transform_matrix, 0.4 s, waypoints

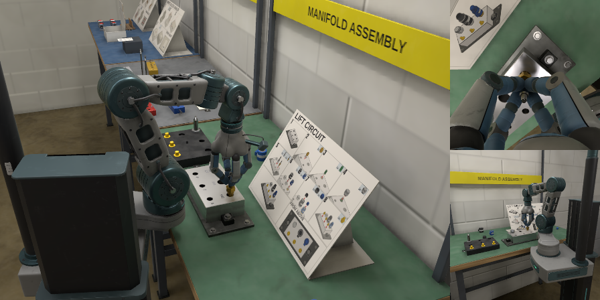R 109 -348 1023, -1 0 -100, -20 98 0, 6, tips 0 -13 157, 12 0 157, 0 12 157, -14 0 157. Base. Camera -922 -248 1701, 87 -7 -49, -7 -100 1
matrix: -0.981 -0.195 -0.005 0.109 -0.195 0.981 -0.001 -0.348 0.005 0.000 -1.000 1.023; gripper: 0.006; thumb: 0.000 -0.013 0.157; index: 0.012 0.000 0.157; middle: 0.000 0.012 0.157; ring: -0.014 0.000 0.157
base: 0.000 0.000 0.000

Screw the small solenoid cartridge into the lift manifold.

matrix: -0.981 -0.195 -0.004 0.108 -0.195 0.981 -0.002 -0.347 0.004 -0.001 -1.000 1.013; gripper: 0.000; thumb: -0.001 0.010 0.143; index: -0.021 -0.001 0.132; middle: -0.002 -0.022 0.131; ring: 0.023 -0.001 0.129
base: 0.000 0.000 -0.001
